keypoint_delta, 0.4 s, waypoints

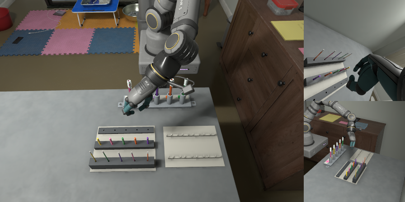R -53 439 307, -19 98 3, -84 -14 -53, 6, tips 14 26 90, 15 53 92, 6 36 62. Base. Camera 602, -1 79 62, 100 2 0

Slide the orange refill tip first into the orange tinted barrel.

R516518425525503481511503490t500500500i500500499m500500500 B500500500
